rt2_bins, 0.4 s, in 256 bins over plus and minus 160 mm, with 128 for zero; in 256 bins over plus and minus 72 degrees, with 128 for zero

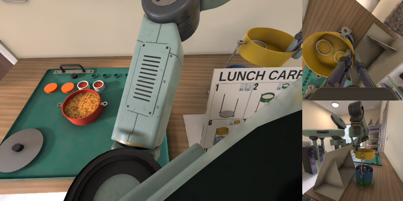R 262 -509 242, 0 0 -100, -100 -3 0, 6. Base. Head -33 55. Camera 217 -39 437, 48 -31 -82, -54 -84 0

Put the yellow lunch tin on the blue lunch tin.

0 129 129 120 128 128 127 255 128 128 128 128 128
